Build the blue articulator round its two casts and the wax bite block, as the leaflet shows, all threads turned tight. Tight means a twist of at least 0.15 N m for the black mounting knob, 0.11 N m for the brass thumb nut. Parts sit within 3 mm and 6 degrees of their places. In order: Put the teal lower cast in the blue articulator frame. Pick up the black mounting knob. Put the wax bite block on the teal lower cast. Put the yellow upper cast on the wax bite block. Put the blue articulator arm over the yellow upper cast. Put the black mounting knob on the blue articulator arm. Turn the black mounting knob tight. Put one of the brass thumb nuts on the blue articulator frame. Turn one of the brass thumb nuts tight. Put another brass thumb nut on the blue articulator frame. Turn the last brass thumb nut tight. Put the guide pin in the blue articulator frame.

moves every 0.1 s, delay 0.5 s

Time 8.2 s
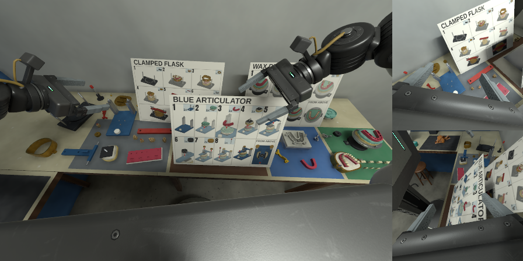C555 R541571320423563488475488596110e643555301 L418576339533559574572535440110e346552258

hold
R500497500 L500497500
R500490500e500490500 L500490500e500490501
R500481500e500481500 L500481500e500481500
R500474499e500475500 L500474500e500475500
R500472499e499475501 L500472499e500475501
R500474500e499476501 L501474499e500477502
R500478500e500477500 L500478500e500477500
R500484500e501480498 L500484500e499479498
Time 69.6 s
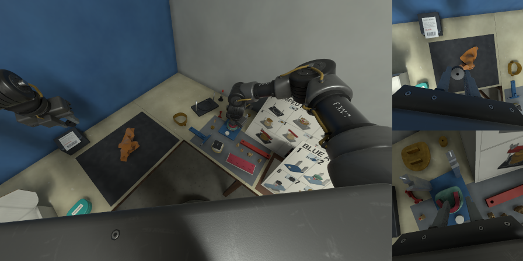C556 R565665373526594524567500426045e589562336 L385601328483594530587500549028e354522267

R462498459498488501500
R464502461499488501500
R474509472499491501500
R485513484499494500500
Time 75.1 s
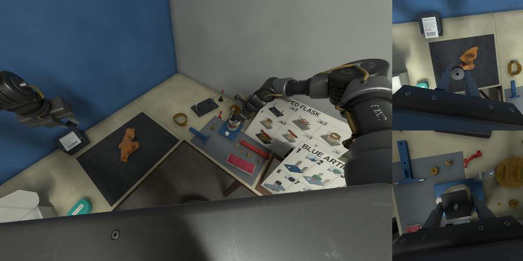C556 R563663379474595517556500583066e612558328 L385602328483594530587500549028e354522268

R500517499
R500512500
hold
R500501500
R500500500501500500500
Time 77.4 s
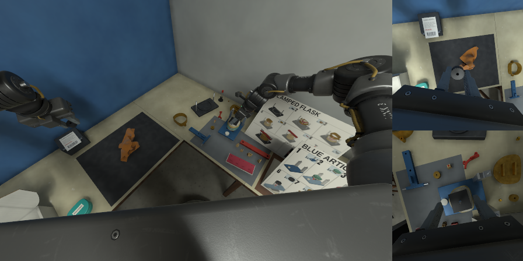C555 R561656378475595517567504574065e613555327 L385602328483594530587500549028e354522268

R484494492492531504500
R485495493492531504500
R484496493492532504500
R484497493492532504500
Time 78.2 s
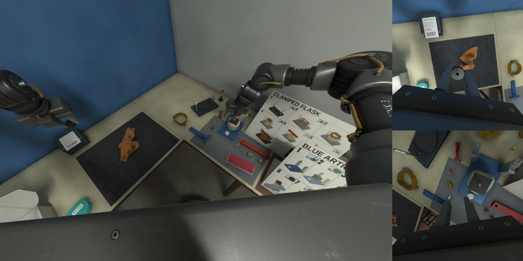C555 R549646373478596516597523495030e610553329 L385601328483594530587500549028e354522268

R485503493493532503500e489509504
R484503493493532503500e486509505
R485506493493532503500e487510504
R485506493493532503500e487509504
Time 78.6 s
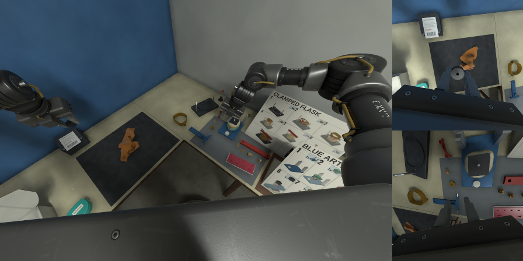C555 R542646370480597514584525452030e606556331 L385601328483594530587500549028e354522268

R485508493493532503500
R484508493494532503500
R484510492494532503500
R484511493494532503500
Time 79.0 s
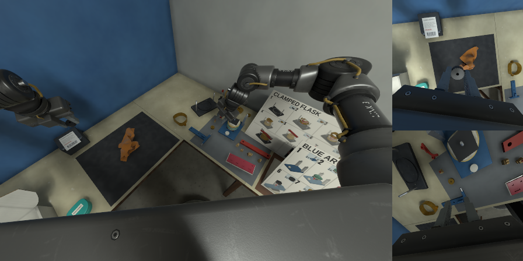C555 R536646367481597514554522419030e601558333 L385601328483594530587500549028e354522268

R485512493494532503500
R485513493494532503500
R485516493494531503500
R483519494495532503500e483517500
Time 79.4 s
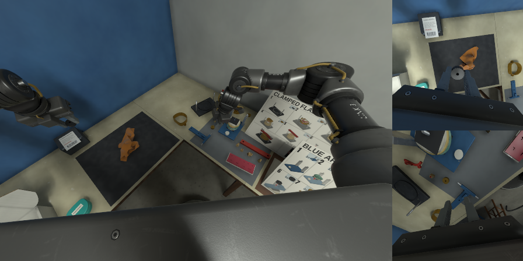C555 R530649364483598513512515402030e596562334 L385601328483594530587500549028e354522267

R485522495496528502500
R488524497497520502500
R493520499498511501500
R497511500
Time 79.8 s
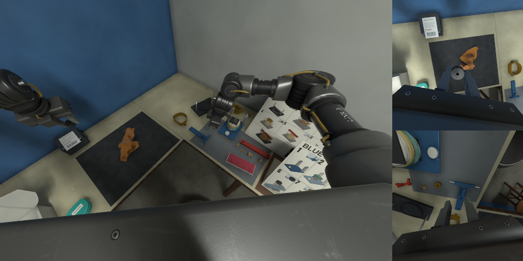C555 R524654361485598512468507406030e590569335 L385601328483594530587500549028e354522267

hold
hold
hold
R499510501
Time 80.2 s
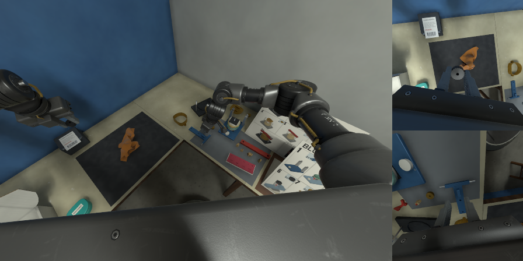C555 R518663360486598512438500422030e583576335 L385601328483594530587500549028e354522268

R497521502
R496528503
R496526503
R496522503
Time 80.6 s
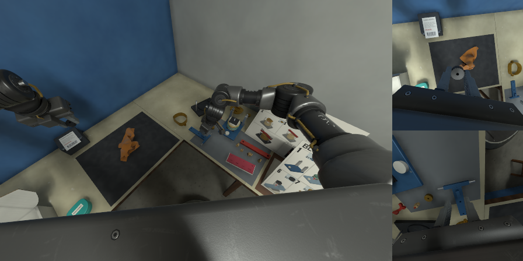C555 R518665360486598512437500423030e582578334 L385601328483594530587500549028e354522268

R497517501
R499510501
R500504500
hold
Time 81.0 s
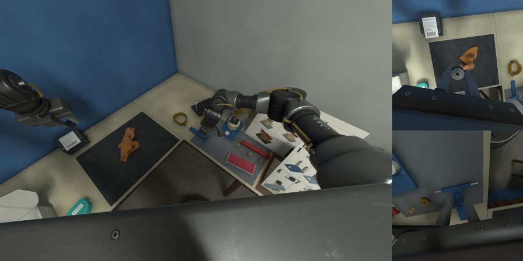C555 R516673361486598511437500423030e580582333 L385601328483594530587500549028e354522267

R500500500500500500470
hold
hold
hold
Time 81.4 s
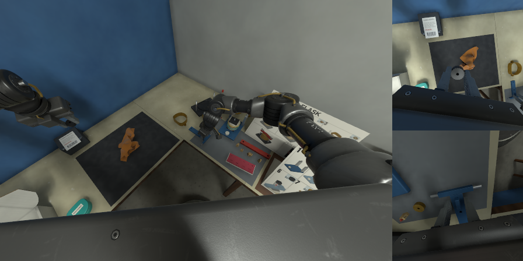C555 R516679362486598511437500422030e577587332 L385601328483594530587500549028e354522268

hold
hold
hold
hold
R501486500
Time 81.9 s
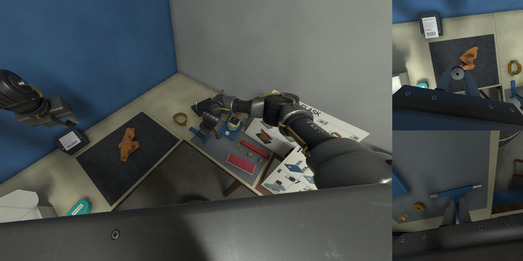C555 R515679362486598511437500423009e577587332 L385601328483594530587500549028e354522268

R502472500500499500500e507481506
R506457504500494500500
R514451506500488499500
R524452511500480498500
R530457514499474497500
R534464517499471497500
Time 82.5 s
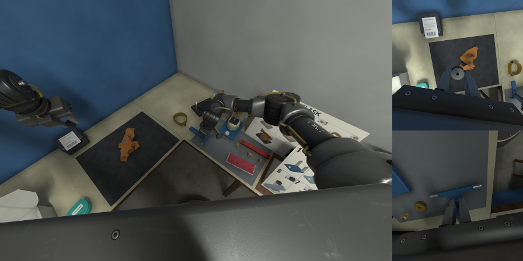C556 R516676361486598511437500422009e577586332 L385601328483594530587500549028e354522267

R535469517499470498500
R535474517499470498500
R535477517500470498500
R535481516500470499500e510476500
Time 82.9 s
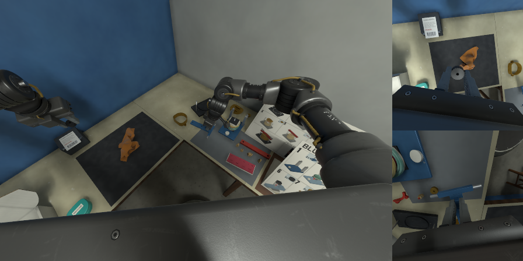C555 R522659365486599509454501411009e584574335 L385601328483594530587500549028e354522268

R535485516499470500500e507480499
R534490517499470500500e501483500
R535494517499470501500e499487502
R534498517500470501500
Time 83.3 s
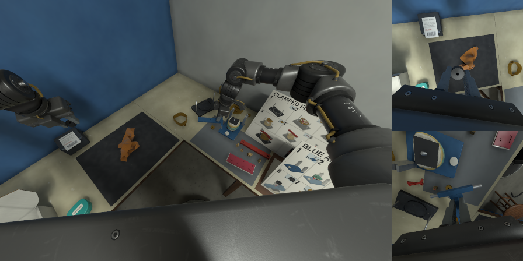C555 R536647371487599501494500400009e591562336 L385601328483594530587500549028e354522267

R535502516499470502500
R534509516499470502500
R532514515499472502500
R523519511500479501500
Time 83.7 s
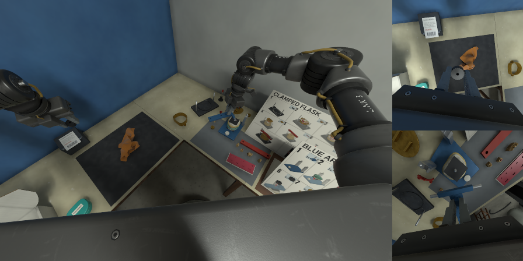C555 R550641378488599495535499406009e593554336 L385601328483594530587500549028e354522268

R514520507500488501500
R505514503501495501500
R502506500500498500500
hold
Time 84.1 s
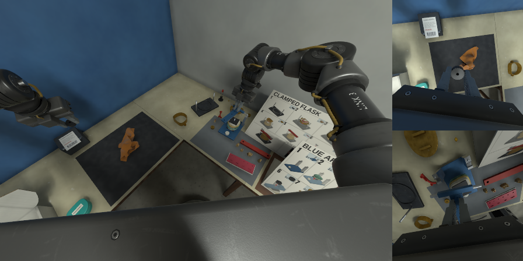C555 R564643384488599488569499428009e589552337 L385601328483594530587500549028e354522268

hold
hold
R499505500
R500510500
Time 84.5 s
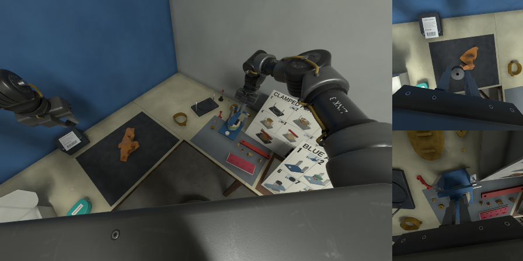C556 R569650387489598486580501440009e583557338 L385601328483594530587500549028e354522267

R500513499
R500512499
R500511499
R500510500
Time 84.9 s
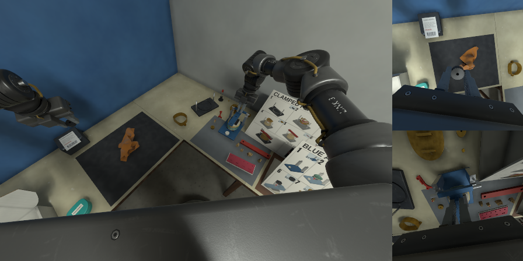C555 R569650387489598486580500440009e582558338 L385601328483594530587500549028e354522267

R500506500
hold
hold
R500501499500500500517
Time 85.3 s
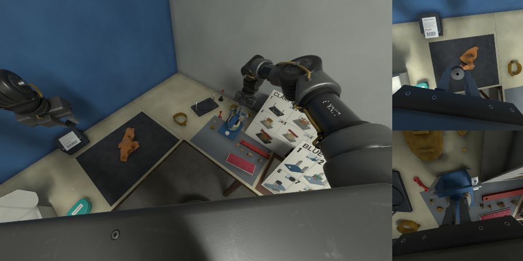C555 R569655387489598486580500440009e581561338 L385601328483594530587500549028e354522267

hold
hold
hold
hold
hold
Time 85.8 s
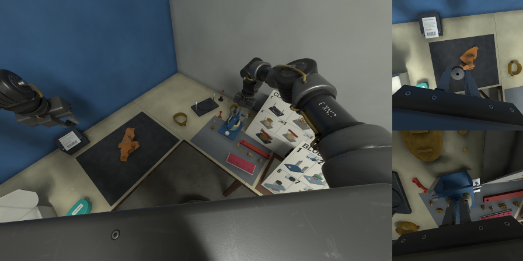C555 R569657387489598486580500440009e579563338 L385601328483594530587500549028e354522268

R500498500
R502487498501499500500
R505475495502499500500
R512466487505497499500
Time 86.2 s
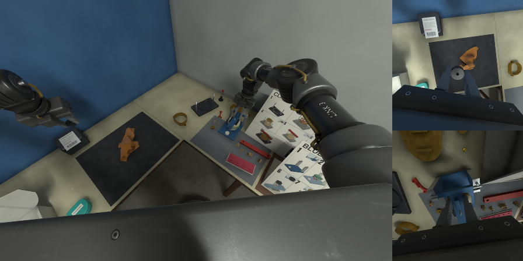C555 R569657386489598486580500440026e580563338 L385601328483594530587500549028e354522268

R519463478508496497500
R524460472510494496500
R525460470510494496500
R526461470510493496500
R525462470510493495500
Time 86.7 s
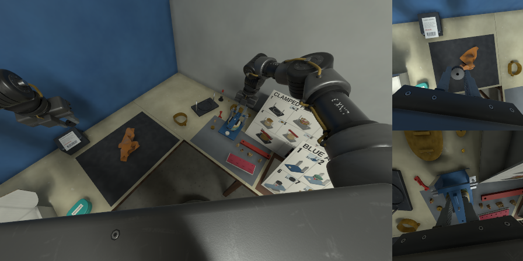C556 R570651385490599488581501441026e585559337 L385601328483594530587500549028e354522267

R526461470510493495500
R525462470510494495500e537476466
R527461469509494494500e532473465
R527461468509494493500e529470463
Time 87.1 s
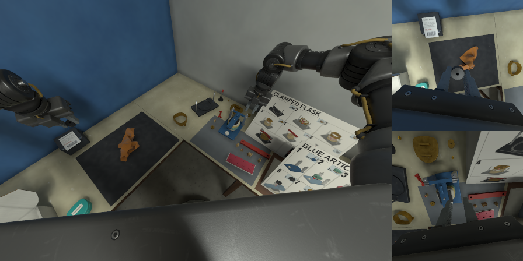C555 R579635375496600501585504448026e610545329 L385601328483594530587500549028e354522268

R526462469509494493500e527475462
R524464471509494494500e524479462
R520471476507495495500e518482467
R516479482504496496500
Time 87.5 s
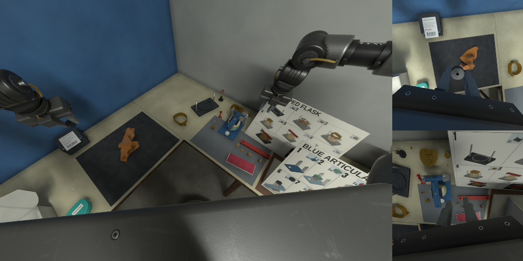C555 R589620363502599516590505457026e629536315 L385601328483594530587500549028e354522267

R509489490502498497500
hold
hold
hold
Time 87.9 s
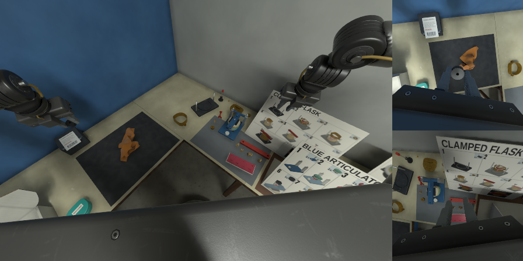C555 R599605351509595530594502465026e640526299 L385601328483594530587500549028e354522268

hold
B500500498
B501500493
B502500484
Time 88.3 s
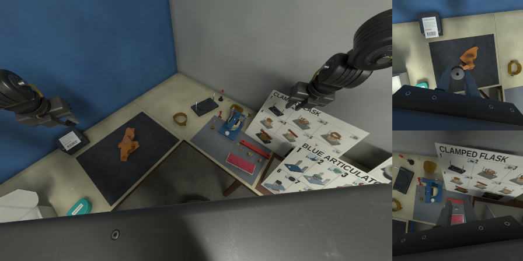C555 R602601347511594533595501468026e643523293 L385601328483594530587500549028e354522268

B503500474
R502500500 L501500502 B504500464
B505500456
L502499501 B506500447
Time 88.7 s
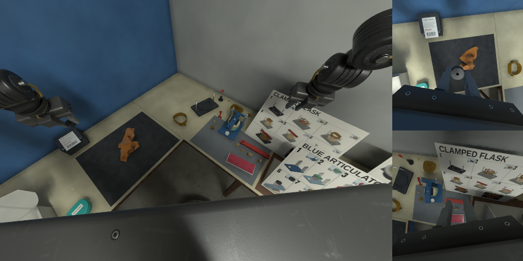C555 R602601347511594533595500468026e643523293 L385601328483594530587500549028e354522267

L502499500 B506500441
R501500500 B507500434
L501500500 B508499429
R501500499 B509499424
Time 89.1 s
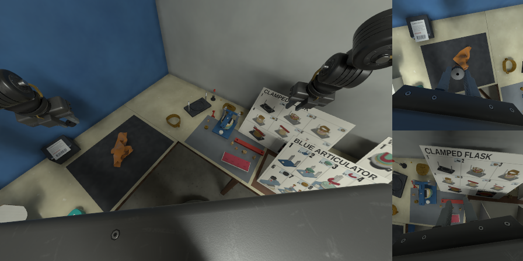C555 R603600347511594533595500468026e643523295 L385601328483594530587500548028e354522265

B509499421
B509499417
B509499415
R501500499 B509499414
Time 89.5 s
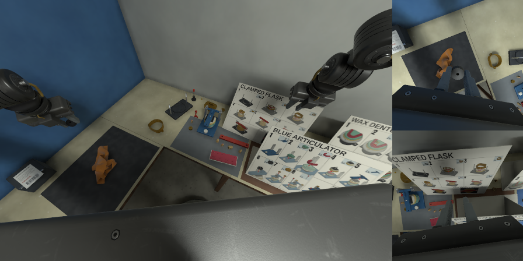C555 R603600347511594533595500468026e642523296 L385601328483594530587500549028e353522264

B509499416
B509499417
L500500500 B509499418
B509499422
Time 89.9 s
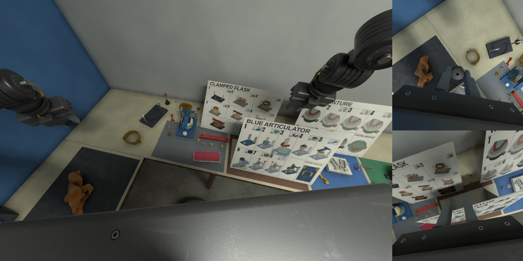C556 R603601347511594533595500468026e642523296 L385601328483594530587500549028e353522263

B508499427
B507499434
R499499499 B506499440
L499500498 B506499446
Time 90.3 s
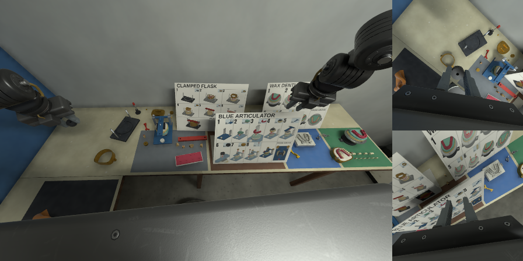C555 R603601347511594533595500468026e642523296 L385601328483594530587500549028e353522263

R498499500 B505499453
L499500499 B504499462
B503500472
L499499499 B502500480
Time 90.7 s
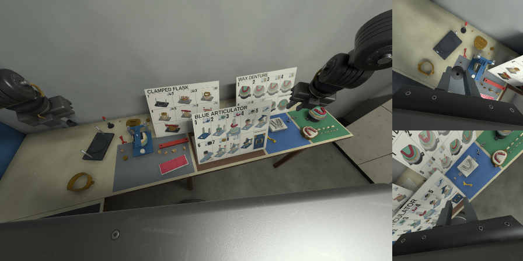C556 R603601347511594533595500468026e642523294 L385601329483594530587501549028e353522265

L498500498 B501500490
R498499500 L498500498
hold
hold
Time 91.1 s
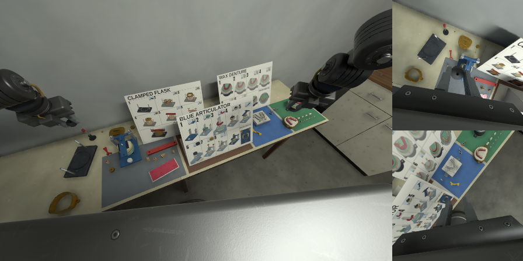C556 R603601347511594533595500468026e643523293 L385601328483594530587501549028e354522266

hold
hold
hold
hold
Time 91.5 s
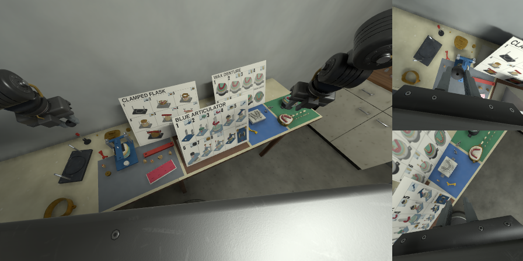C555 R602601347511594533595500468026e643523293 L385601328483594530587500549028e354522268

hold
L500502500
L504512501498497498500
L508524502496493495500
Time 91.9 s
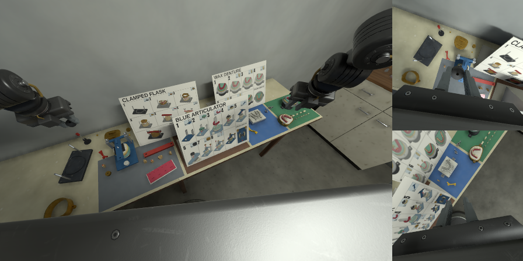C555 R602601347511594533595500468026e643523293 L385601328483594530587500549028e354522267

L512537503494489493500
L514545504494487492500
L516550504493486492500
L516550504493485492500
L516549503492485492500
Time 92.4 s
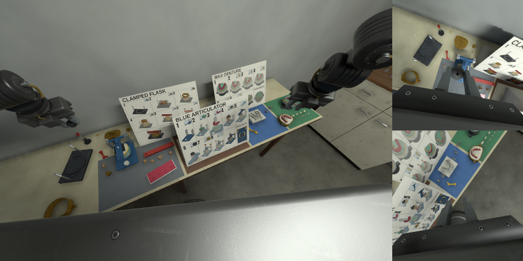C555 R602600347511594533595500468026e643523293 L385602328483594529587500550028e355522269

L516550503492486493500
L515549503492487494500
L513547503493488495500
L509539502496491496500
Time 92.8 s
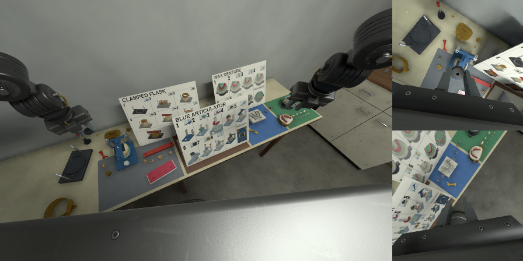C555 R602601347511594533595500468026e643523293 L391619329489598518577497564028e357529279

L505529501498495498500
L502514500
hold
L500500500
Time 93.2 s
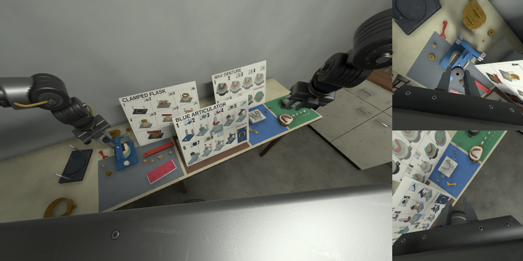C555 R602600347511594533595500468026e643523293 L397640331496600505562499578028e362540290

hold
L500500500
L500503499
L499508499500499499500
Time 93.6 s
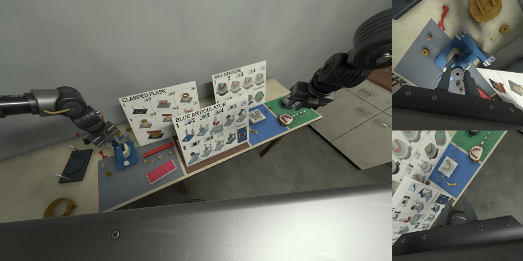C556 R602601347511594533595500468026e643523293 L400652331500600500555501583028e365548295

L499512499
L499512499
L500508500
hold
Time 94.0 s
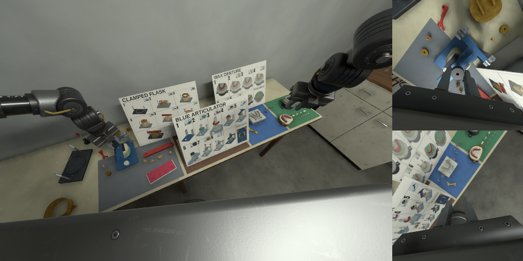C555 R602601347511594533595500468026e643523293 L399652332499600500555500583028e365549295

hold
L500501500500508500500e499506499
L500502500500518500500
L500502500500531500500
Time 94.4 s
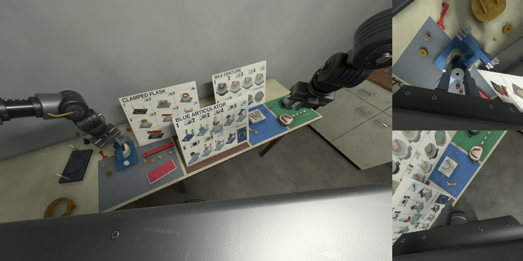C555 R602600347511594533595500468026e643523293 L399656331500600500555500584028e365551295

L500502500500540500500
L500502500500545500500
Re499500500 L500502500500546500500e499504498
L500502500500547500500
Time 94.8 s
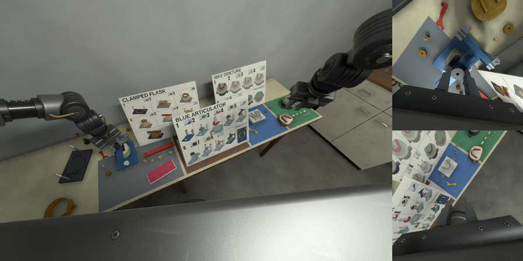C555 R602601347511594533595500468026e643523293 L399657332500600500557500582028e365552295

L500502500500547499500
L500502500500547500500
Re500500500 L500502500500544500510e499504499
L500502500500529500507
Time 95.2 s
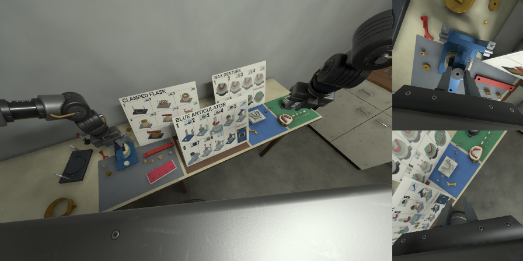C555 R602601347511594533595500468026e643523293 L399657332500600500589500545028e365552295

hold
hold
L500499500500497500500
L501499500500480500500
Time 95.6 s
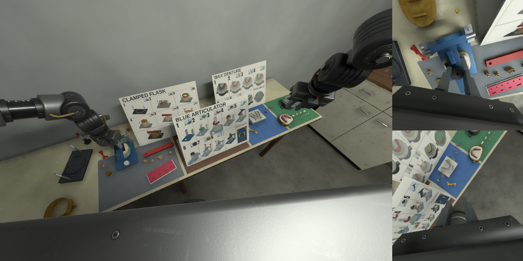C555 R602601347511594533595500468026e643522293 L399657332500600500598500482028e365552295

L500499500500461500500
L500499500500450500500
L499499500500448500500
L500500499500448500500
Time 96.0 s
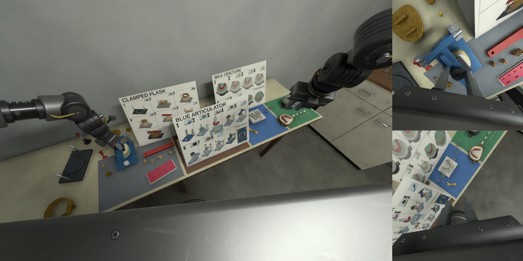C555 R602601347511594533595500468026e643522293 L399658331500600500591500458035e365553294

L500500499500447500500
L500499499500448500500e498503497
L500499500500447500500
L500500500500448500500
